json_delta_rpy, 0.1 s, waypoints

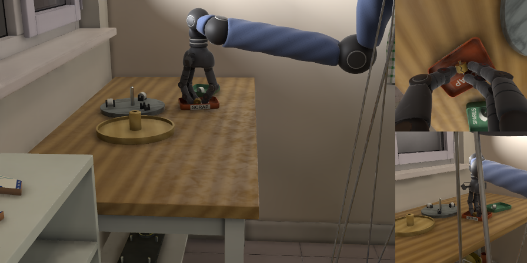R 717 -265 807, 0 1 -100, 99 -16 0, 20, tips 0 -22 177, 15 24 179, -15 18 177. Base. Camera 68 1378 1255, 35 -88 -30, -93 -37 -1

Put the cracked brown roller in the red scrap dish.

{"arm": {"position": {"x": -0.3, "y": 0.0, "z": 4.4}, "rotation": {"roll": -0.3, "pitch": -0.1, "yaw": 0.5}, "grip": 0.21, "thumb": {"thumb_x": 0.0, "thumb_y": -7.0, "thumb_z": 0.0}, "index": {"index_x": 0.0, "index_y": 7.0, "index_z": 0.0}, "middle": {"middle_x": 0.0, "middle_y": 8.0, "middle_z": 1.0}}, "base": {"forward": -0.6, "left": 0.6, "turn_left": 0.0}}
